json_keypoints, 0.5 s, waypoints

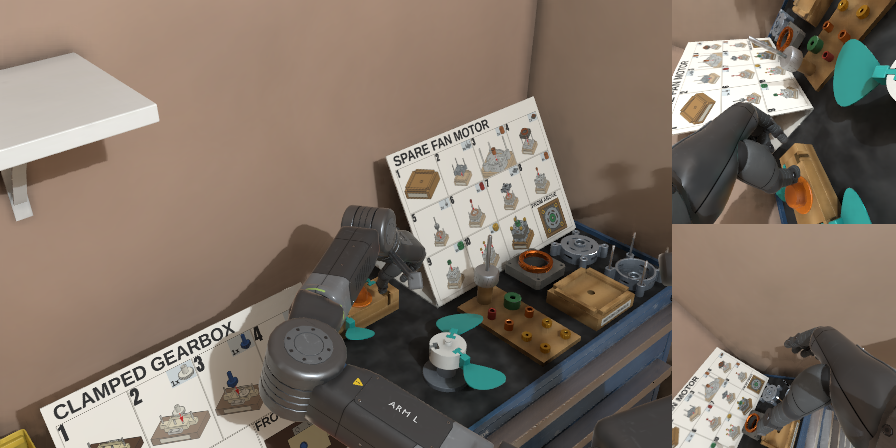R 330 -307 376, 83 35 -43, 38 -92 -1, 96, tips 15 -12 123, 21 106 124, 4 106 125, -13 107 122, -28 104 102. L 604 149 94, 36 10 -93, -31 95 -2, 20, tips 15 -22 125, 15 -72 126, 6 -44 74, -10 -40 66, -21 -39 60. Base. Camera -369 597 886, 80 -28 -53, -35 -94 -3
{"right": {"points": [230.4, -349.0, 427.8, 308.2, -253.8, 376.6, 352.3, -361.0, 375.2], "thumb": [14.9, -12.0, 123.1], "index": [21.1, 105.6, 124.2], "middle": [3.9, 106.3, 125.3], "ring": [-12.6, 106.7, 121.6], "little": [-28.2, 104.4, 102.2]}, "left": {"points": [560.7, 137.1, 205.9, 597.4, 168.3, 94.2, 609.8, 129.8, 94.8], "thumb": [14.9, -22.2, 124.5], "index": [15.3, -71.8, 125.6], "middle": [6.3, -43.5, 74.1], "ring": [-9.8, -40.0, 66.1], "little": [-20.9, -38.9, 59.7]}, "base": [0.0, 0.0, 0.000]}

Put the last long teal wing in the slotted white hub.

{"right": {"points": [230.9, -349.6, 427.9, 308.7, -254.3, 376.7, 352.8, -361.5, 375.4]}, "left": {"points": [650.9, 151.0, 192.7, 686.9, 184.5, 81.5, 699.2, 147.1, 81.2], "thumb": [14.9, -23.7, 124.5], "index": [15.3, -69.7, 125.6], "middle": [6.3, -43.0, 73.8], "ring": [-9.8, -40.1, 65.9], "little": [-20.7, -38.7, 59.7]}, "base": [0.2, -0.2, -0.001]}
